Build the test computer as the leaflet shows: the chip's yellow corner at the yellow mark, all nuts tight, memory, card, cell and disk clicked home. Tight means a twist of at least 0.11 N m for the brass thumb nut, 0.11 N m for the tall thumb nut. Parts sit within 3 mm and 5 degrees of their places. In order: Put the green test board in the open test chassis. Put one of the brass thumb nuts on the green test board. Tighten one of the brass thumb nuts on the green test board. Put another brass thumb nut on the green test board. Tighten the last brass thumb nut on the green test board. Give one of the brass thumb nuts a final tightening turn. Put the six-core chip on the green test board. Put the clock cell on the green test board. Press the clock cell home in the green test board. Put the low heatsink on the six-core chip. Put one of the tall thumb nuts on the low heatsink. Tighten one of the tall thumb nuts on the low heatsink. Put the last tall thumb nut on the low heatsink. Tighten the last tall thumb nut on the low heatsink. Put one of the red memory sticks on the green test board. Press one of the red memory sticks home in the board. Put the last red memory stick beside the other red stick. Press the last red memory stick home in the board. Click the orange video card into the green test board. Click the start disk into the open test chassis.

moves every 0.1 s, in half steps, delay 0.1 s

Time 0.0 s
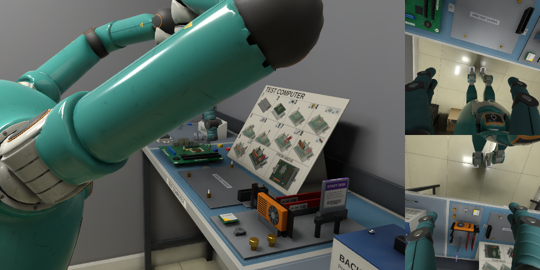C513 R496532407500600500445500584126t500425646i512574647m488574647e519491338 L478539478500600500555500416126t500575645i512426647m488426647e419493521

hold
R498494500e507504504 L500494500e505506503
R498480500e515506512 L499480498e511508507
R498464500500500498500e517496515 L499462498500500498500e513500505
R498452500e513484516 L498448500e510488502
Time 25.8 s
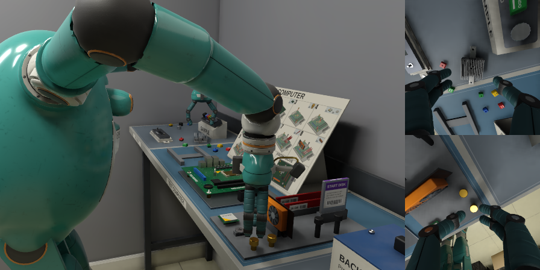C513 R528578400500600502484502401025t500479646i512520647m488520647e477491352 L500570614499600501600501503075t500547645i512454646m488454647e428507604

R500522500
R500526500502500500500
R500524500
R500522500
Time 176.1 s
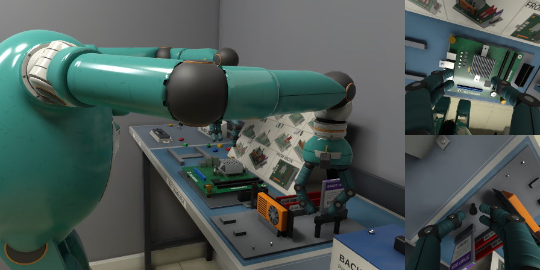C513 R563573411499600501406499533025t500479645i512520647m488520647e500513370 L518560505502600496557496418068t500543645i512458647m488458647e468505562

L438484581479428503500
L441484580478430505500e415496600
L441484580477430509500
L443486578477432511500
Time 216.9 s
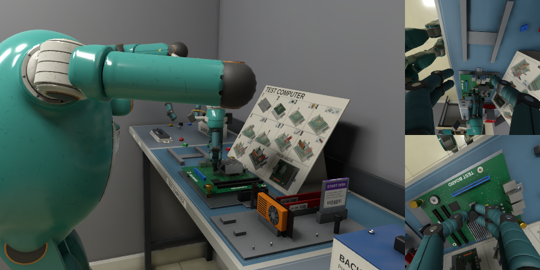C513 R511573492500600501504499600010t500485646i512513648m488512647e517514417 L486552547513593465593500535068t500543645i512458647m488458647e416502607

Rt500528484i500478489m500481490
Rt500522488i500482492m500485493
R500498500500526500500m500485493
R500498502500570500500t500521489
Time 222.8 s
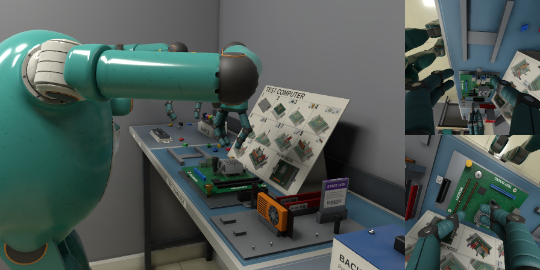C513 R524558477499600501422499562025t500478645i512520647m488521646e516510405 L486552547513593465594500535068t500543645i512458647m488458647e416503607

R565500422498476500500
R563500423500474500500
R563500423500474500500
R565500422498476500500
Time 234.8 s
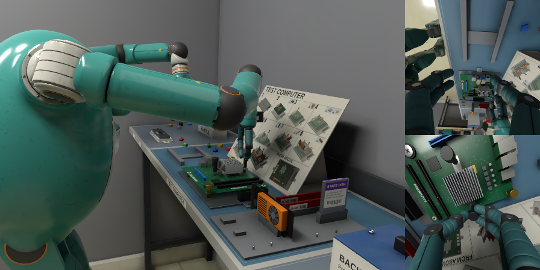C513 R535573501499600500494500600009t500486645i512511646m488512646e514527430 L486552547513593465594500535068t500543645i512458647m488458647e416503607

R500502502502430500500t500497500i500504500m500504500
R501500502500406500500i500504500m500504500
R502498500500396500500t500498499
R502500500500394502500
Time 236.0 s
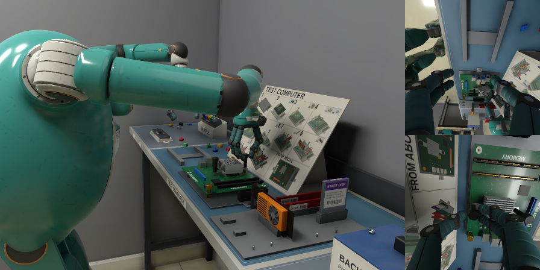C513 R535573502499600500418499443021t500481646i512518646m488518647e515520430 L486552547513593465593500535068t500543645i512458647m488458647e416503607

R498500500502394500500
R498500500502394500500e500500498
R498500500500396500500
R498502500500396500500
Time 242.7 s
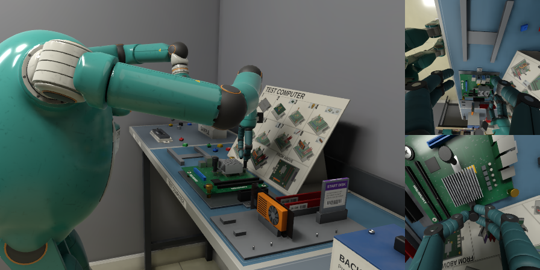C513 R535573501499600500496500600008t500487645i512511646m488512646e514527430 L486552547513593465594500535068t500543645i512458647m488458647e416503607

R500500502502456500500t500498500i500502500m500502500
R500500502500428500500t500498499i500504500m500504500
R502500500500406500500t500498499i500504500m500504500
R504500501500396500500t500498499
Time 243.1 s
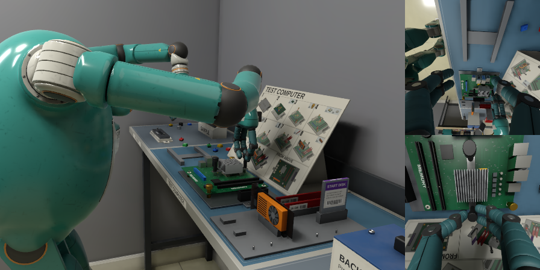C513 R535573501499600501455499589014t500483645i512513646m488515646e514526430 L486552547513593465593500535068t500543645i512458647m488458647e416503607

R502500500500394500500
R502500500500396500500t500499500i500502500m500501500e500496502
R501500502500396500500m500501500
R500500502500394500500i500502501
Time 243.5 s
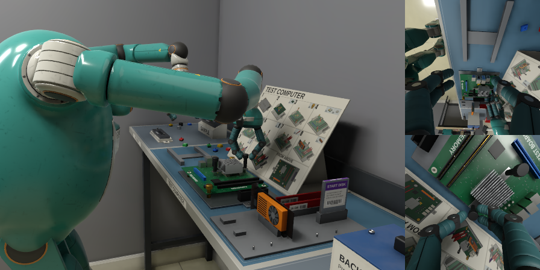C513 R535573501499600501405499530018t500481645i512516646m488517646e515523430 L486552547513593465594500535068t500543645i512458647m488458647e416502607

R500500502500394500500t500499501i500502501
R500498502500394502500m500501501
R500498502500396500500
R500500502500394500500m500501500
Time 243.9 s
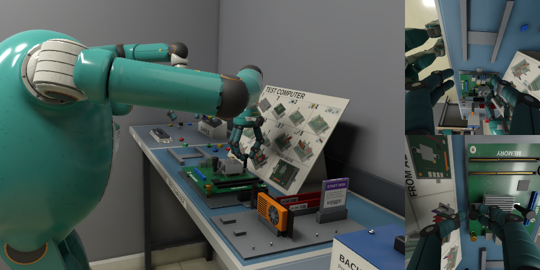C513 R535573502499600500412499452021t500480646i512518647m488518647e515521430 L486552547513593465594500535068t500543645i512458647m488458647e416502607

R498500500500394500500
R498500500500396500500
R498500501500394500500
R498500501500392502500
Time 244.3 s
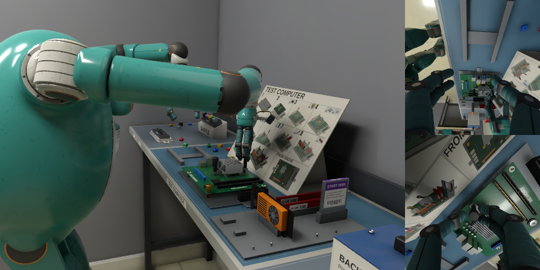C513 R535573502499600500474500403021t500480646i512518647m488518646e515519430 L486552547513593465594500535068t500543645i512458647m488458647e416502607

R498500500500394502500
R500500498502394500500
R499500498502396500500
R498498500500394500500
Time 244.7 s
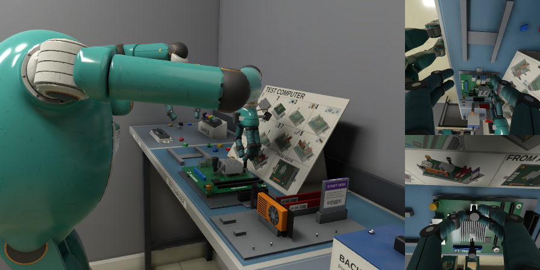C513 R534573502499600501552501414021t500480646i512518647m488519646e516517429 L486552547513593465594500535068t500543645i512458647m488458647e416502607

R498498500500394500500e500500500
R500500500500394500500
R500502498500394500500
R500500498500394500500
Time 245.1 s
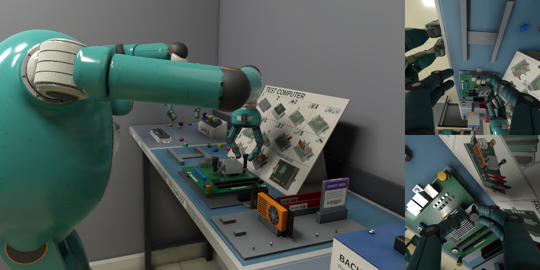C513 R534573502499600501598501478021t500480646i512518647m488519646e516517429 L486552547513593465593500535068t500543645i512458647m488458647e416502607

R500500498500394500500
R500500498500394502500
R500500498500394502500
R500500498500396500500
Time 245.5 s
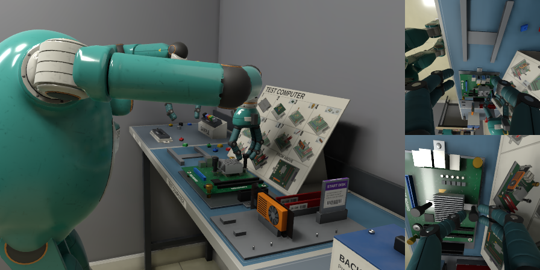C513 R534573501499600500583501556021t500480646i512518647m488519646e516516429 L486552547513593465593500535068t500543645i512458647m488458647e416502607

R502500499500400500500
R502498499500438500500
hold
R500500500500498500500
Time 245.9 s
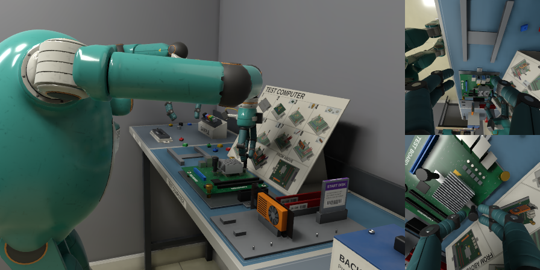C513 R534573501499600500539500592021t500480646i512518647m488519646e516515428 L486552547513593465594500535068t500543645i512458647m488458647e416502607

hold
Rt500505500i500496500m500496500
R500500500500500500500t500506500i500495500
Rt500506500i500495500m500496500
Rt500506500i500495500m500495500
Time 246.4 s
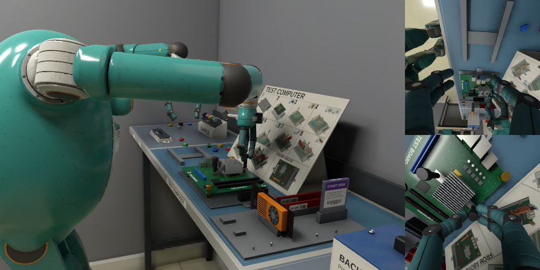C513 R534573501499600500539500592014t500484646i512515647m488516646e516515428 L486552547513593465594500535068t500543645i512458647m488458647e416502607

Rt500500499i500495500
Rt500500499i500495500m500498500
Rt500506498i500498499m500498499
Rt500512496i500495497m500495498
R500500500500506500500t500513495i500495497m500494497
R500500502500542500500t500511496
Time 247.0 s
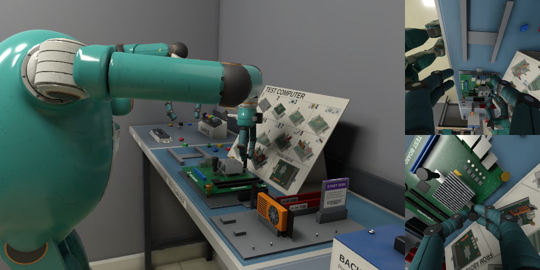C513 R534573501499600500539500592009t500486646i512511647m488513646e516515428 L486552547513593465594500535068t500543645i512458647m488458647e416502607

R500500502500582500500i500494497m500493497
R500500502500600500500t500512495i500493497
R500500502500602500500t500513494i500492497m500492497
R500500502500602498500
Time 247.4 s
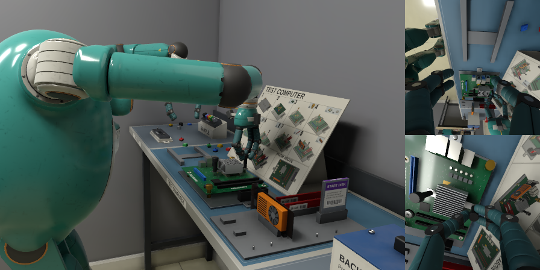C513 R534573501498600500579501561008t500487646i512511646m488513646e516515428 L486552547513593465594500535068t500543645i512458647m488458647e416502607

R500498502500602498500t500514494i500491497m500491497
R500498502500604500500e499512504
R501500502500602500500
R501500502500602500500
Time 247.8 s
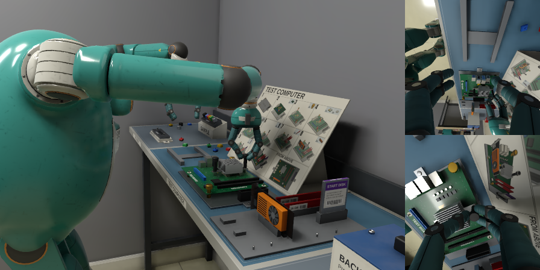C513 R534573502499600501599501487007t500488645i512511646m488513646e516517429 L486552547513593465593500535068t500543645i512458647m488458647e416502607

R501498502500604500500
R501500502500604500500
R500500500500602500500
R500498500500602500500
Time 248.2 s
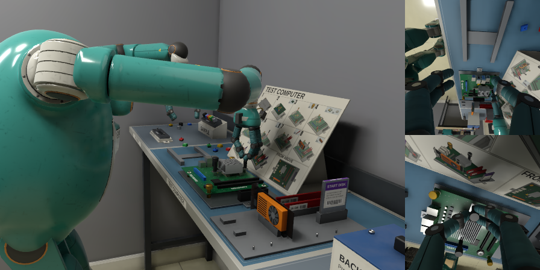C513 R534573502499600501561501421007t500488645i512511647m488513646e515518429 L486552547513593465594500535068t500543645i512458647m488458647e416502607

R500500500500602500500
R500500500500602500500
R500498500500602500500
R498498500500602500500
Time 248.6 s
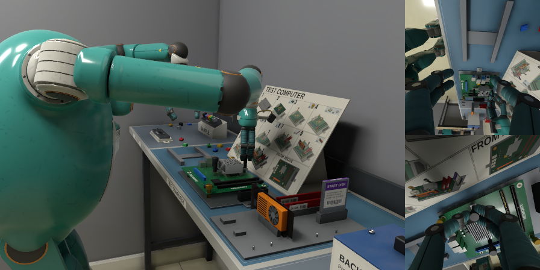C513 R535573502499600501488501401007t500488645i512511647m488513646e515519429 L486552547513593465594500535068t500543645i512458647m488458647e416502607

R498500500500600500500
R498500500500600500500
R498498500500602500500
R496498501500602500500
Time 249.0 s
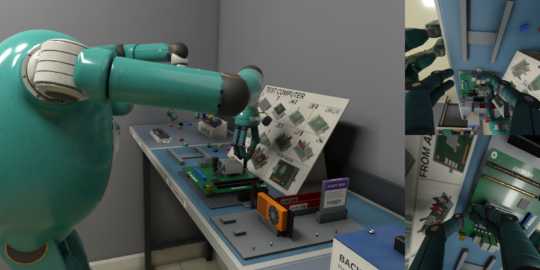C513 R535573502499600501422500438007t500488645i512511647m488513646e515520429 L486552547513593465594500535068t500543645i512458647m488458647e416502607

R496500501500602500500
R496500501500602500500
R496498501500602500500
R496498501500600500500
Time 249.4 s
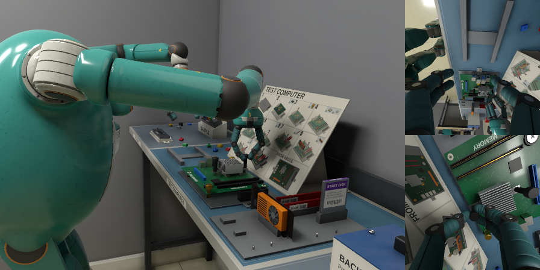C513 R535573501499600500401499512007t500488645i512511646m488513646e515522429 L486552547513593465594500535068t500543645i512458647m488458647e416502607

R495500503500602500500t500512495i500491496m500490496e497518503
R495500503500604500500
R495498503500602500500
R497498503500600500500
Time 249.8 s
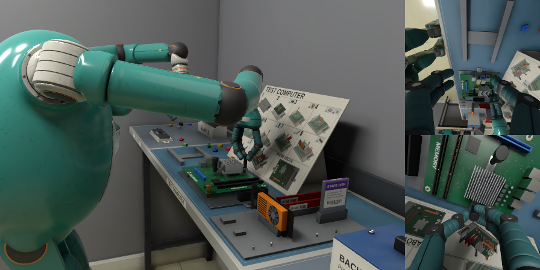C513 R535573501499600500438499578007t500487646i512511646m488512646e514525430 L486552547513593465594500535068t500543645i512458647m488458647e417503607

R497498503500596498500
R497498503500560498500
hold
R499498504502502500500
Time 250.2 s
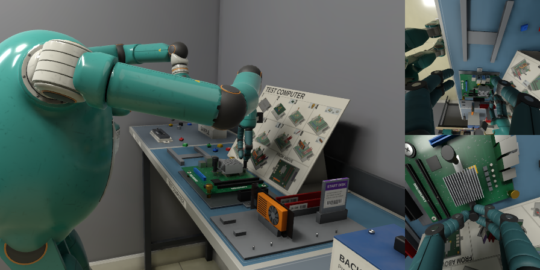C513 R535573501499600500498500600007t500487646i512510646m488512646e514527430 L486552547513593465594500535068t500543645i512458647m488458647e416502607

hold
Rt500510496i500494497m500493497
R499498504500494500500t500503499i500498499m500498499
R499498504500488500500t500499500i500501500m500501500
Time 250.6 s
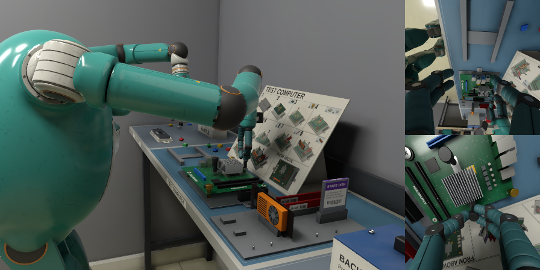C513 R535573501499600501498499600007t500487646i512510646m488512646e514527430 L486552547513593465594500535068t500543645i512458647m488458647e416502607

R500500502500474500500t500498500i500502500m500502500
R500500502500456500500t500497500i500503500m500504500
R501500502500430500500t500497499i500505500m500505500
R502500500500406500500t500496499i500505500
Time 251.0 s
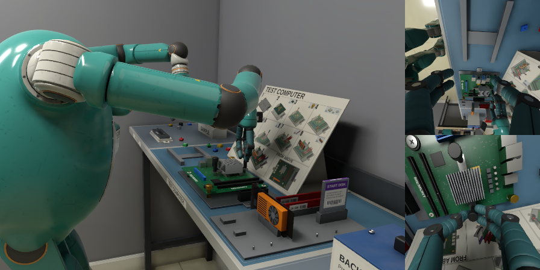C513 R535573501499600500478499598013t500484646i512513646m488515646e514526430 L486552547513593465593500535068t500543645i512458647m488458647e416503607

R502500500500396500500t500496499i500504500m500502500
R502500500500394502500t500498499i500503500
R502500500500394502500t500499500
R502500500502396500500t500501500
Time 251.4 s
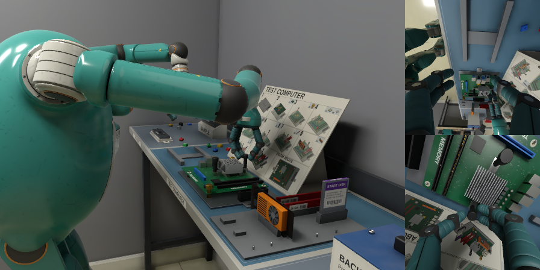C513 R535573501499600500412499548021t500479645i512518646m488518646e515523430 L486552547513593465593500535068t500543645i512458647m488458647e416503607

R501500502502396500500
R500498502500394500500
R500498502500394500500
R500500502500394500500
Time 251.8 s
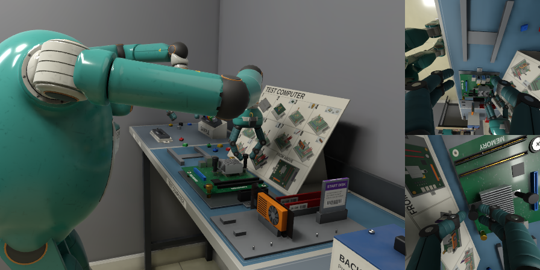C513 R535573502499600501402499480021t500480645i512518646m488518646e515521430 L486552547513593465594500535068t500543645i512458647m488458647e416503607

R500502502500394500500
R500500502500394500500
R498498500500394500500e500500500
R498500500500396500500
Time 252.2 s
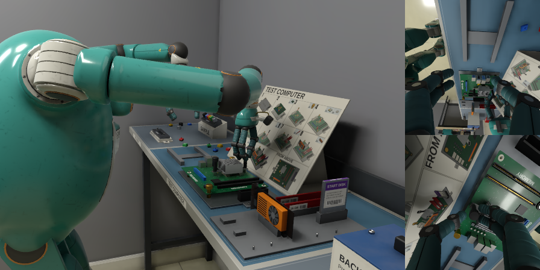C513 R535573502499600501447500415021t500480645i512518646m488518646e515519430 L486552547513593465594500535068t500543645i512458647m488458647e416503607

R498502501500396502500
R498500500500394500500
R498500500502394500500
R498498500500394500500
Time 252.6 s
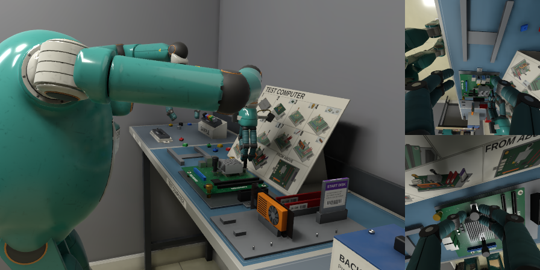C513 R534573502499600500524501403021t500480645i512518646m488518646e515518430 L486552547513593465593500535068t500543645i512458647m488458647e416502607

R499498498500394500500
R499500498500396502500
R500500500500396502500
R500500500500394500500
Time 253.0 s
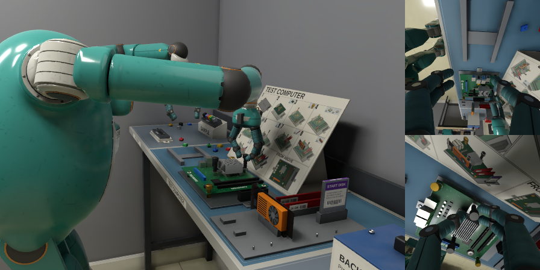C513 R534573502499600500587501450021t500480645i512518646m488518646e516517429 L486552547513593465594500535068t500543645i512458647m488458647e416502607

R500500498500394500500
R501500496500394500500
R500500498502396500500
R500500498500396502500
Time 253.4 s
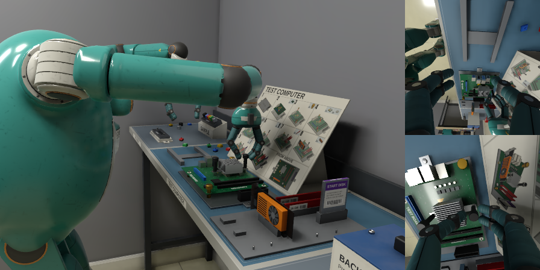C513 R534573501499600500596501528021t500480645i512518646m488518646e516515429 L486552547513593465594500535068t500543645i512458647m488458647e416502607

R500500498500394500500
R500500500500400500500
R502500499500440500500
hold
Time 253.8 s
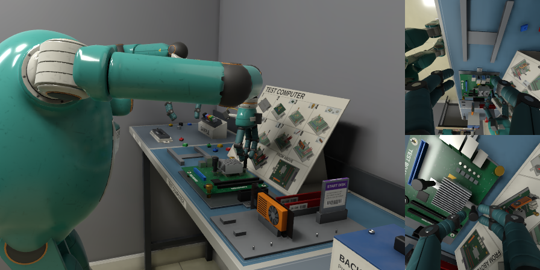C513 R534573501499600501548500588021t500480645i512518646m488518646e516514428 L486552547513593465594500535068t500543645i512458647m488458647e416502607

R500500500500498500500
hold
Rt500503500i500497500m500497500
Rt500504500i500496500m500496500
Rt500504500i500496500m500496500
